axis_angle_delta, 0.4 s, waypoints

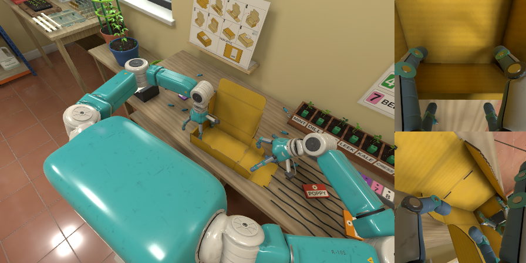R 420 -215 107, 1 61 -79, 2 79 61, 38, tips 0 -26 111, 94 0 111, 0 26 111, -96 0 109. L 416 83 42, 0 5 -100, -72 -70 -3, 118, tips 0 66 123, 65 0 123, 0 -65 124, -65 0 123. Base. Camera -51 -229 733, 51 34 -79, 59 -81 3

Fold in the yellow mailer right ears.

right position: 0.0 0.0 0.0; gripper: 4.0; thumb: 0.0 0.0 0.0; index: 0.2 0.0 -0.2; middle: 0.0 0.0 0.0; ring: 0.0 0.0 0.0
left position: 0.0 -0.3 0.0; gripper: 11.9; index: 0.0 0.0 0.0; middle: 0.0 0.0 0.0; ring: 0.0 0.0 0.0
